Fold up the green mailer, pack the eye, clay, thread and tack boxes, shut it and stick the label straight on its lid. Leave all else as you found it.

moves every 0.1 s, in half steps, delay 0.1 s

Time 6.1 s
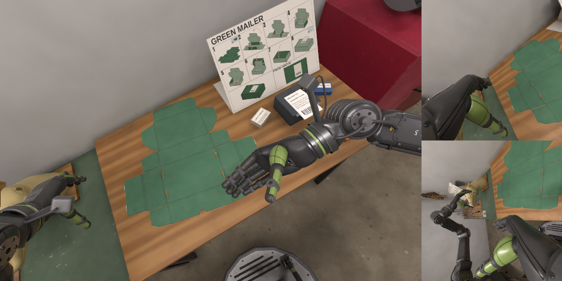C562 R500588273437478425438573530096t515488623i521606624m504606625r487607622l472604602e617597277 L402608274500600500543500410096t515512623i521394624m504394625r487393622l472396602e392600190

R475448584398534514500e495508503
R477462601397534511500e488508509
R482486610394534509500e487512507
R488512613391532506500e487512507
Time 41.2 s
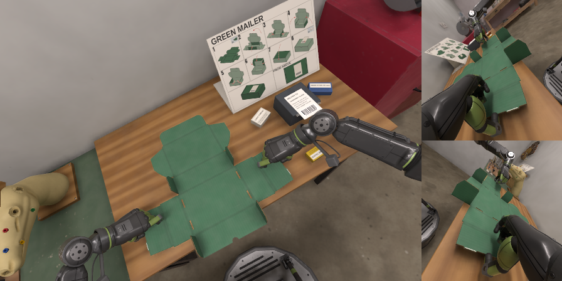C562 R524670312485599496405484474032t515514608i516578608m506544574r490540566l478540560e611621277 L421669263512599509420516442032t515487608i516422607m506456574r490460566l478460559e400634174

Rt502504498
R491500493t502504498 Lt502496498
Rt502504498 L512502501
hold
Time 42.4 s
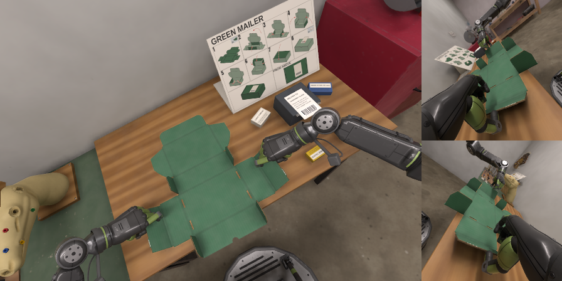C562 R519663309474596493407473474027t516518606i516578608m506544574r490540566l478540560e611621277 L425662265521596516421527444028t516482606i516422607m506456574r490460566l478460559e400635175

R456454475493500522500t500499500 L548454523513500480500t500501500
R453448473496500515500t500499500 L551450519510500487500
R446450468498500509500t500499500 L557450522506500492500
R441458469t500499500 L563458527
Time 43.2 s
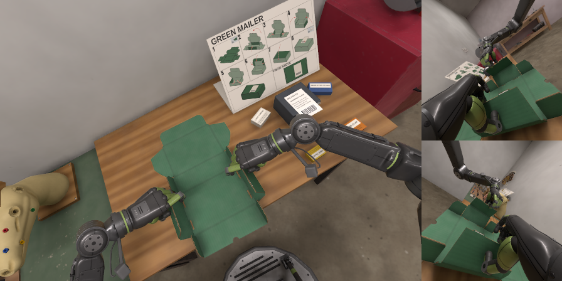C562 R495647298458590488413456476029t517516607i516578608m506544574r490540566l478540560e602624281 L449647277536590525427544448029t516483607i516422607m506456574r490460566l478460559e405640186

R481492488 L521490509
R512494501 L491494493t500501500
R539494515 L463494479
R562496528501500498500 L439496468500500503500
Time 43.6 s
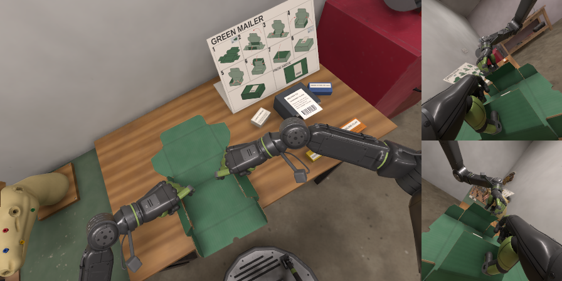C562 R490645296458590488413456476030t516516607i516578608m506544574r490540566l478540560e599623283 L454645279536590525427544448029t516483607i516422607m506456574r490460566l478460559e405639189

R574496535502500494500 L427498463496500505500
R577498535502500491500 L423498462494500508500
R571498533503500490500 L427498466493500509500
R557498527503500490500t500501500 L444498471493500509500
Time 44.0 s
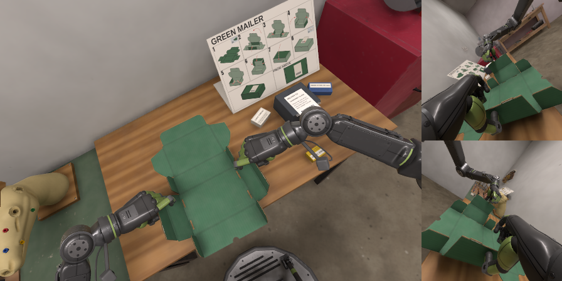C562 R505645303461592489412460476030t516516607i516578608m506544574r490540566l478540560e608620279 L439645272533592523425540447030t516484607i516422607m506456574r490460566l478460559e401635181

R539498518502500491500 L462498480495500506500
R519498508 L482498491498500503500
hold
R501498498501500498500
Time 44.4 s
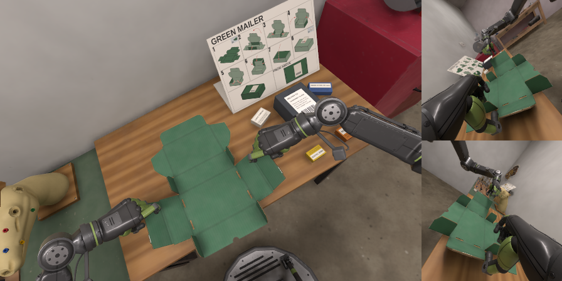C562 R514645307466594490410465475029t516516607i516578608m506544574r490540566l478540560e611617278 L430645268529594520424535445030t516484607i516422607m506456574r490460566l478460559e398632177

hold
R500498497
hold
hold
R500498497 L502496497
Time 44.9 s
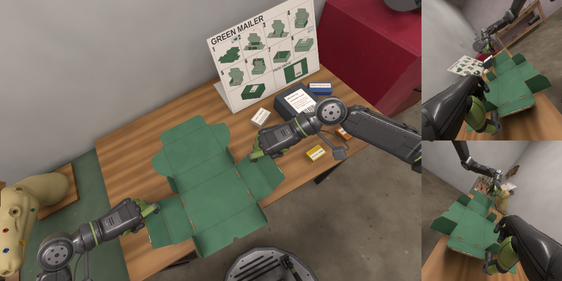C562 R514645307467594491409466475029t516516607i516578608m506544574r490540566l478540560e611617278 L430645268528594520424535445030t516484607i516422607m506456574r490460566l478460559e398632178

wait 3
Li500500501
Lt501503506i500495508m499500508r500501503l501501501
Lt502511514i501485516m499494527r500502518l501503511
Lt501520515i504477514m498468545r497482545l500495533
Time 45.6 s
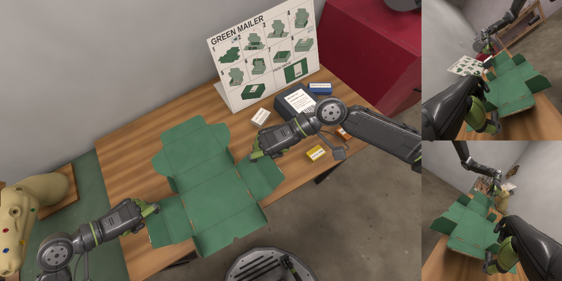C562 R514645307467594491409466475029t516516607i516578608m506544574r490540566l478540560e611617278 L430644268528594520424535445031t516485608i516420610m506457576r490460567l479461560e398632177

Lt499523509m500447539r496443551l495465546
Li502492502m500446522r496439534l491437531
Lt499507500i501497500m499472504r500454508l493444508
Lt499503500m499486500r501481498l499474496
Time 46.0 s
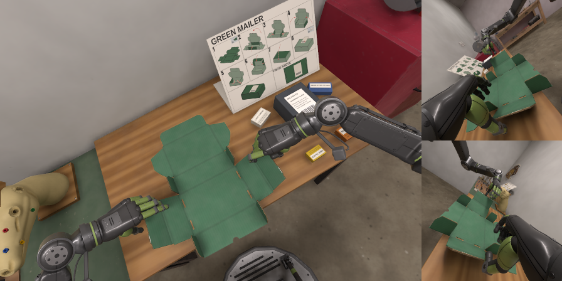C562 R514645307467594491409466475029t516516607i516578608m506544574r490540566l478540560e611617278 L430644268528594520424534445092t516509623i520396624m505408626r486413624l474428609e398632177

Lr501492498l501491496
Li501500500m499495500l500495497
hold
Rt501499501i500501502m500500501
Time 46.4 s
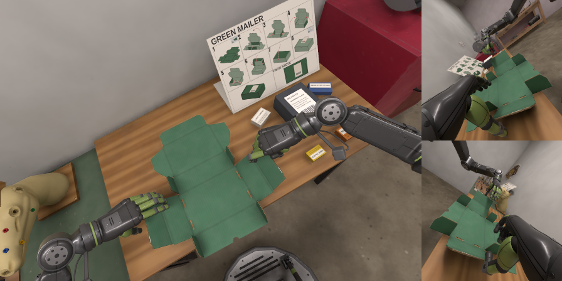C562 R514645307467594491409466475029t516516607i516578608m506544574r490540566l478540560e611617278 L430644268528594520424535445096t515512623i521394624m504394625r487394622l472398604e398632177

Rt502494509i500508511m499501514r500500503l501499501
Rt501485515i502518516m498511534r499503529l502497517
Rt497477514i503523512m498542546r497530552l499512540
Rt497479507i505516505m499555534r496558548l493545545
Rt500487500m500544514r499556524l492565523
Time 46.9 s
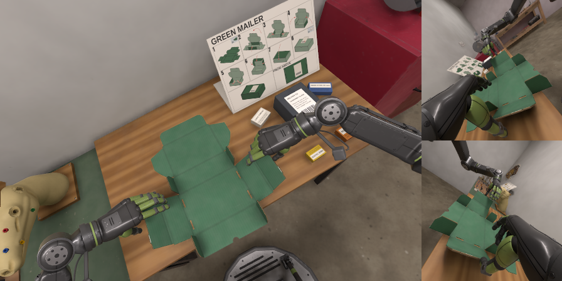C562 R514645307467594491409466475062t516501623i517598624m504557611r489544599l480537581e611617278 L430644268528594520424535445096t515512623i521394624m504394625r487394622l472399604e398632177

Rt500495499i502502500m500525501r501535504l493551501
Rm500511500r501516498l500520494
Rl500507496
Rm500502500
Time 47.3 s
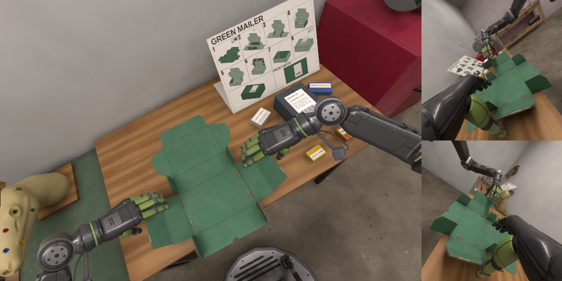C562 R514645307467594491409466475096t515488623i521605624m504604625r488603623l471601604e611617278 L430644268528594520424535445096t515512623i521394624m504394625r487394622l472398604e398632177

hold
Rr500501500
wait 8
R500494497e500490503 L500496497
R500482497e500478503 L500484497e499484502
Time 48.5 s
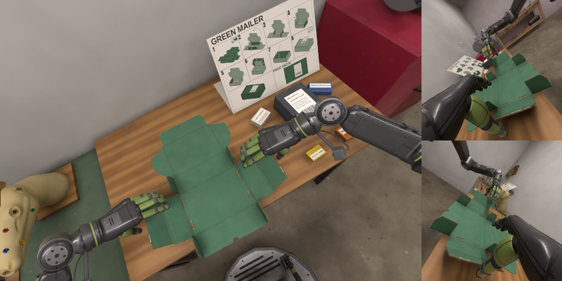C562 R514645307467594491409466475096t515488623i521605624m504606625r488607622l472602603e611617278 L430644268528594520424535445096t515512623i521394624m504394625r487394622l472398603e398632177

R501466498e499466502 L501466498e499466502
R501456498e499458502 L501454498e499456502
R501456498e499458502 L501456498e499458502
R501466498e500466500 L501466498e502466501
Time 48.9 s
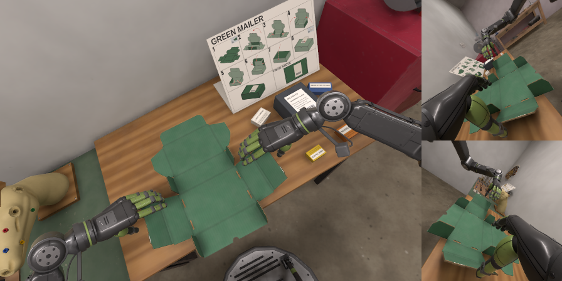C562 R514639307467594491409466475096t515488623i521605624m504606625r488607622l472602603e612610278 L430638268528594520424535445096t515512623i521394624m504394625r487394622l472398603e398625177

R501480498e498482499 L501482498e502480501
R500494497 Le502496501
hold
hold
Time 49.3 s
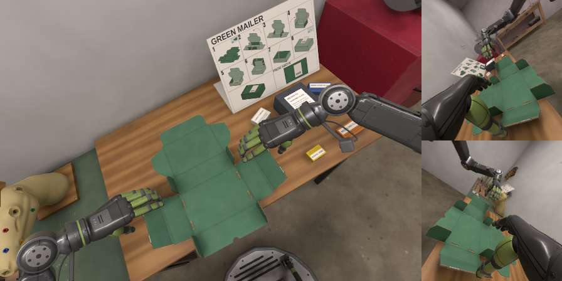C562 R514634307467594491409466475096t515488623i521605624m504606625r488607622l472602603e612605278 L430634268528594520424534445096t515512623i521394624m504394625r487394622l472397603e398621177

hold
hold
hold
R489502507498498496500t500510501i500495501m500494500r500494500l500494503 L512502491501502506500t500490502i500508502m500506500r500506500l500505503
R478506516497494490500t500516501i500488501m500488500r500488500l500489505 L524508483501504511500t500483502i500517502m500512500r500512500l500510505
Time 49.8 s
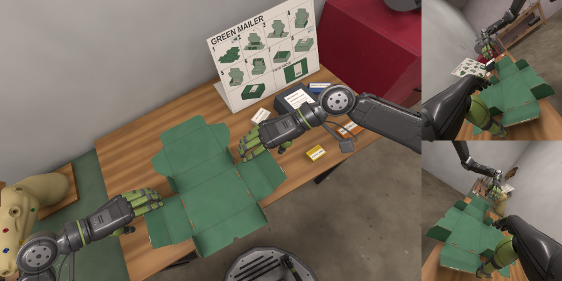C562 R514634307467594491409466475096t515488623i521605624m504606625r488607622l472602603e612605278 L430634268528594520424535445096t515512623i521394624m504394625r487394622l472397603e398621177

R463510524497492485500t500514501i500489501m500488500r500489500l500489505 L536514477500504516500t500484501i500515501m500512500r500512500l500510505
R451512530495490481500t500512500i500492499m500488500r500489500l500487502 L545518472502506520500t500489500i500510500m500512500r500512500l500511503
R444514535496488479500t500513500i500492499m500488500r500489500l500488500 L550520468503506522500t500489499i500509499m500512500r500512500l500511502
R445516538497488478500t500513500i500491500m500488500r500489500l500490499 L554520466503506522500t500487500i500510500m500512500r500512500l500513500
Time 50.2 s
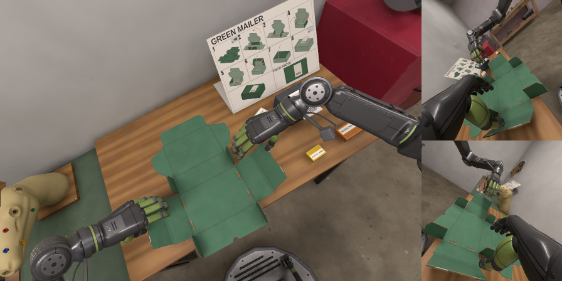C562 R507637312478596486408474471072t515505625i521592626m504592625r488594622l472587610e598607286 L437637264518596520418526448070t515494625i521412626m504408625r487408622l472410609e398621174

R446516536496488476500t500511500i500489500m500488500r500489500l500490500 L556520465503508522500t500487500i500511500m500512500r500512500l500512500
R444516535496490476500t500509500i500489500m500488500r500488500l500494500 L554520466503508522500t500490500i500512500m500512500r500512500l500511500
R444518535496490479500t500509500i500489500m500488500r500488500l500495500 L551522467503506522500t500491500i500511500m500512500r500512500l500505500
R451520533498490480500t500501500i500494500m500499500r500493500l500501500 L549524470503506522500t500498500i500506500m500505500r500505500l500504500
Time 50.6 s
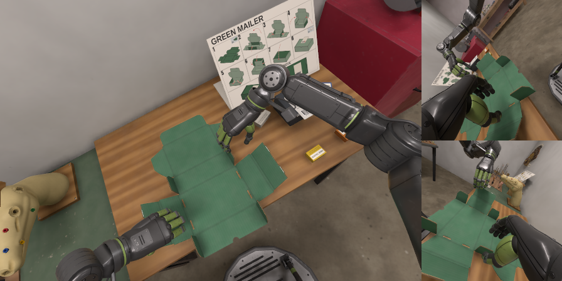C562 R495641320496598481408489463043t515519625i521579626m504577625r488579622l472573609e574604294 L448642257502598521412512453040t515480624i521425626m504424625r487424622l472426609e398621172

R464526523498492483500t501509498i500494499m500497499r500494500l500498500 L540528475510506520500t500498500i500504500m500505500r500504500
R477532513499494489500t500503500i500494500m500496500r500496500 L530530481515504517500t500497499i500503499m500502499
R492538501t501511498i500493499m500495499 L520534485519502515500t501486497i500508498m500504499r500502500
R501538493501500498500t500499501i500498500m500497500 L510536490520500513500t500496499i500503499m500501499
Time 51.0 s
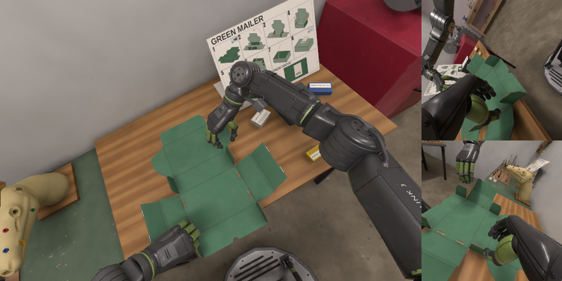C562 R487648326510597478410499457027t515527624i521570625m504570625r488569622l472571609e552600294 L456649252488595527410501457028t515475624i521433625m504431625r487431622l472430609e400624171

R506534492t501509498i500495499m500497499 L504530495520500510500t501489497i500505499m500504499
R506524492t500495501i500501501m500500501 L502520497515500507500t499506502i500495501m500500501
R504512495 L501510498508500503500i500495501
Rt499494501
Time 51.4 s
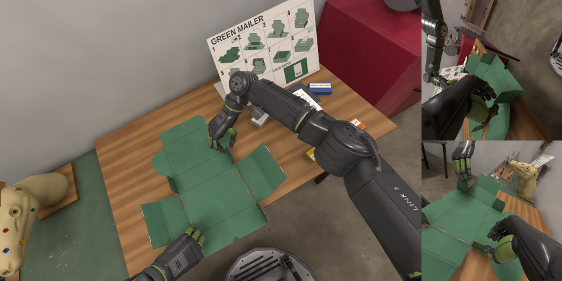C562 R487655324510597478410500457018t516532623i521565625m504567625r488568622l472570609e552603293 L457655251480590540410500457015t516466622i521437624m504434624r487432622l472430609e401626164

Ri500501500
hold
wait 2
R506498499
R506496499
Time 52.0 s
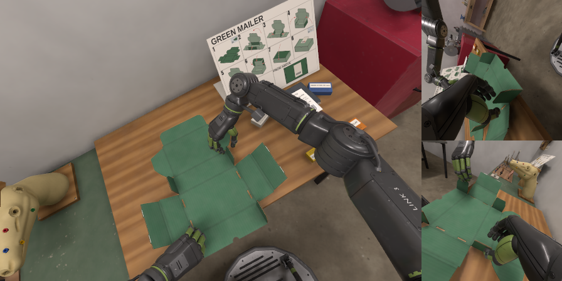C562 R487655324510597478410500457026t515527624i521567626m504568626r488568622l472570609e552604293 L456656251480589541410500457025t515473625i521433625m504433625r487432622l472430609e401626163

hold
hold
hold
R502506497t500501500i500499500m500499500r500499500l500499500 L504508498508500503500t500499500i500501500m500501500r500501500l500501500
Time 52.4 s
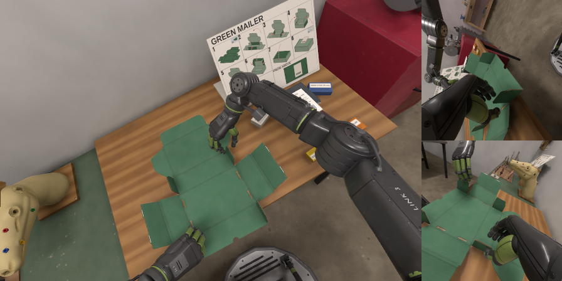C562 R488655324510597478410500457026t515527624i521567626m504568626r488568622l472570609e552604293 L456656251480589541410500457026t515473625i521433625m504433625r487432622l472430609e401626163

R504514495 L505518497517500508500
R506520492l500499500e503506500 L505528494526500513500
R506524492e503506500 L505534494532500515500
R506524492 L506534492538500517500
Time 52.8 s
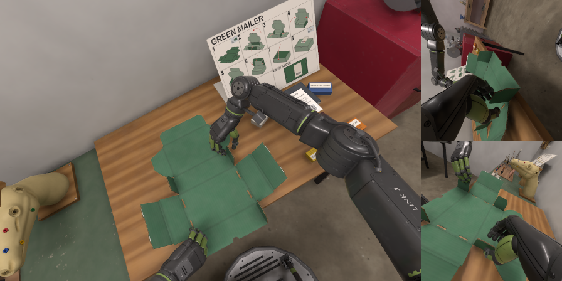C562 R489659324510597478410500457024t515527624i521566626m504567626r488567622l472569609e553605293 L457660251474581553410500457024t515473625i521434625m504434625r487433622l472431609e403627158

R506522492 L506530492539500518500
R504516495 L506522492538500520500
R502512497 L503514492535500517500
R502508497 L502510494529500515500
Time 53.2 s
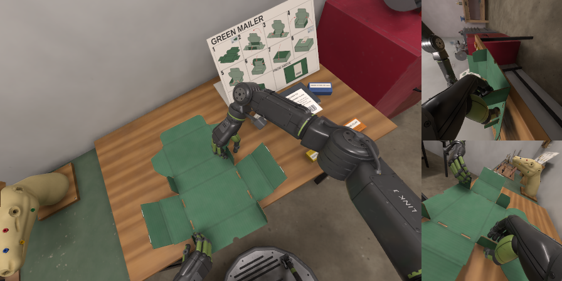C562 R489664323510597478410500457024t515527624i521566626m504567626r488567622l472569609e554607292 L458666250465559573410500457024t515472625i521434625m504434625r487433622l472431609e412632144

R502504497t500504500i500494500m500494500r500495500l500495500 L502506497521500512500t500494500i500504500m500505500r500505500l501506500
L501502498512500507500
R501500498t500504500i500494499m500494499r500494500l500495500 Lt500494500i500504500m500505500r500505500l500506500
Rt500504500i500494499m500494499r500494500l500495500 Lt500495500i500504500m500505500r500505500l500505500
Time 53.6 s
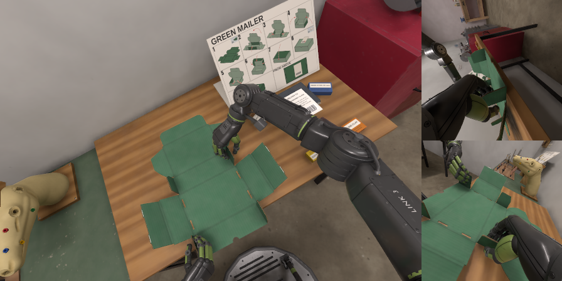C562 R489665322510597478410500457015t515531624i521561626m504562626r488563622l472565609e553608292 L458667250462547580410499457015t515467625i521437625m504438625r487437622l473436609e419634136

Rt500504500i500495500m500495500r500494500l500495500 Lt500495500i500504500m500505500r500505500l500505500
Rt500504500i500496500m500496500r500494500l501495500 Lt500495500i500504500m500506500r500506500l500506500
Rt500504500i500496500m500495500r500494500l501495500 Lt500495500i500504500m500506500r500506500l500506500
Rt500504500i500495500m500495500r500495500l500495500 Lt500495500i500504500m500506500r500506500l500505500
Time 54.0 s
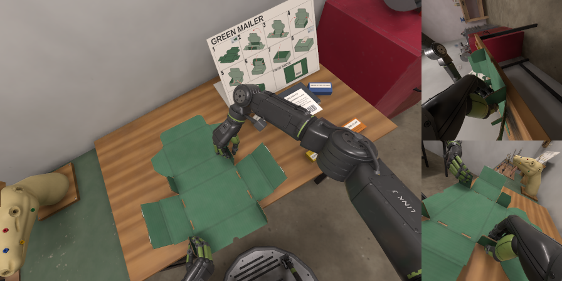C562 R489665322510597478410500457005t515535624i521555625m504556625r488555622l472559609e553608292 L457667250462547580410499457003t515462625i521442625m504445626r487444622l472443609e419634136

Rt500504500i500495500m500495500l500495500 Lt500497499i500505500m500502499
Rt500506498i500498499m500499499r500498499l500495500 Lt500498499i500505500m500500499
Rt502520492i499492496m500496497r500496498 Lt501491497i500503499m500504498r500504500l500504500
Rt504532484i499486492m500493495r501495498 Lt502477491i499509495m501508497
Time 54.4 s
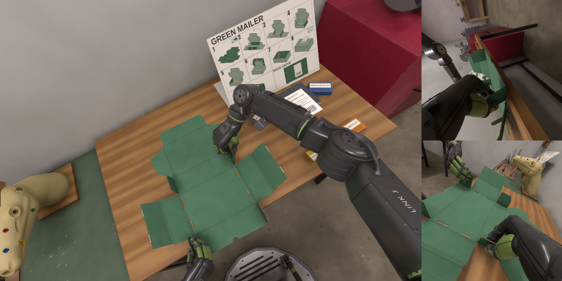C562 R489665322510597478410500457000t515537624i521552625m504553625r488552622l472552609e553608292 L457667250462547580410499457000t515461625i521445626m504447625r487449622l472447609e419634136

Rt504533482i499483491m501491495r501494497l500499500 Lt504465483i498516492m501511496
Ri499482491m501490495l500498500 Lt504463480i498519491m501511495r501506497
Rt504531483 L501498498498500499500t504465481m501511494r501505497
R502496497506500502500t504531484 L502496501494500495500r501504498
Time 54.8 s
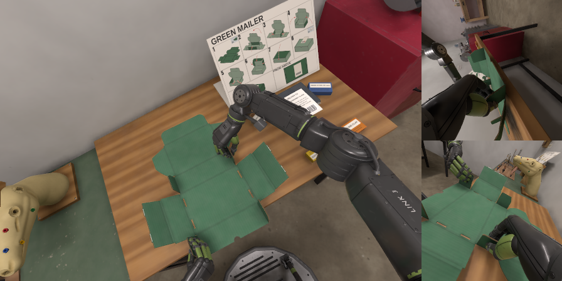C562 R489665322510597478410500457000t515540623i519552625m504553625r487552622l472550609e553608292 L457667250462547580410500457000t516458625i523445625m504448626r487452622l472450610e419634136

R505494494513500505500 L500496503485500493500
R507494488520502510500 L497494508477502490500
R508492483526502513500 L494494511471504488500
R509494482527502514500 L493494512468504485500
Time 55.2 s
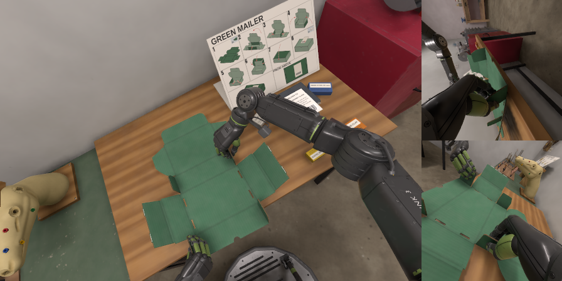C562 R490664321505599489410500457000t515541623i518552625m504553625r487552622l472549609e562609292 L457666252466558574409500458000t518459625i526446625m505449625r487453621l472450609e413632142

R508494481529500515500 L492494514465504483500
R508494481529500515500 L490496515464504482500
R506494479529500515500 L491496518464504482500
R507496478529500515500 L491498518465504483500t501464480i493519491r501504498
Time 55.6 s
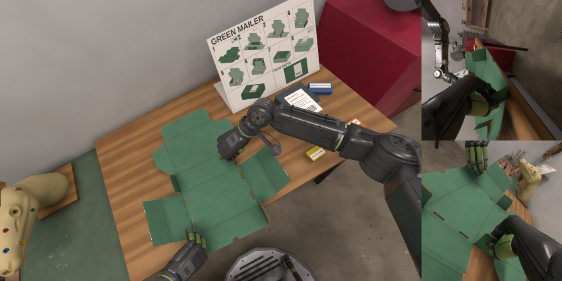C562 R491663318495599511410501457000t515541623i518553625m504552625r487552622l472549609e577612291 L456665254476578558408501461000t518459625i526446625m505449625r487453621l472450609e403626155

R507498478529500515500e555502485 L491500518465504483500e488494554
R507498478529500515500 L491502518465504480500
R506498479529500515500 L492502519468506480500
R506502479529500515500 L492504519468508480500
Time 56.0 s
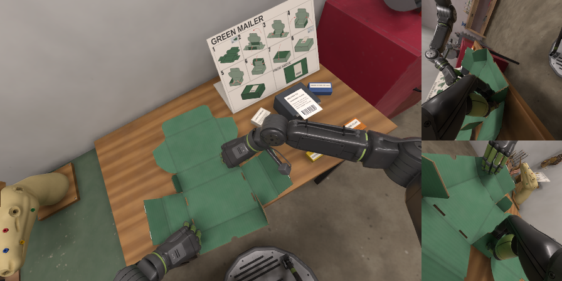C562 R492663315485593532410501457000t515541623i518553625m504552625r487553622l472549609e588613287 L454664257489592538407504463000t517459625i522446625m505449625r487453621l472450609e399623166

R506502479527500514500 L492506519467508477500
R504502478525500514500 L491508518468508475500
R504504478525498514500 L492510517470506477500
R503504480523498513500 L493510515471504475500
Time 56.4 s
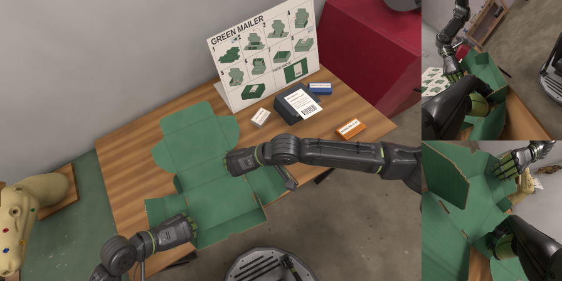C562 R493663312477584550410500457000t515541623i518553625m504552625r487553622l472549609e596615283 L453664260507598516406512467000t517459625i522445625m505449625r488453621l472450609e399623176

R503504480520500510500 L495512513471502475500
R503506480517500508500 L495514513471502475500
R504508482514500508500 L496514512473502476500t500465481i497520490r501503499
R502508484512500507500 L497514508479500481500
